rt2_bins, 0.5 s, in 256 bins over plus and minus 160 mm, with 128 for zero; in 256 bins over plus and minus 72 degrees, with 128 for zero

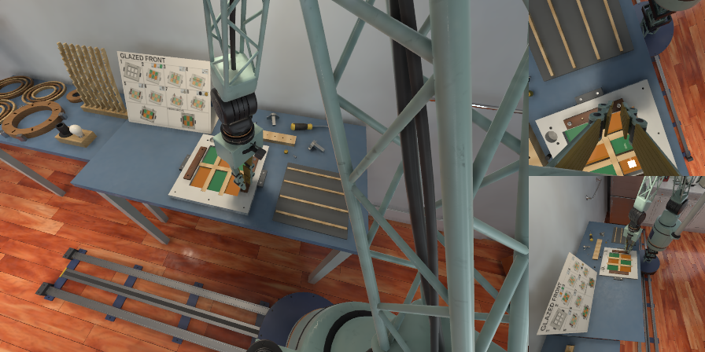R 447 398 927, 0 0 -100, -88 48 0, 20. Base. Camera 48 226 1582, 55 14 -82, 24 -97 0

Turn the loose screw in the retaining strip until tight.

0 167 128 128 128 128 194 226 128 128 128
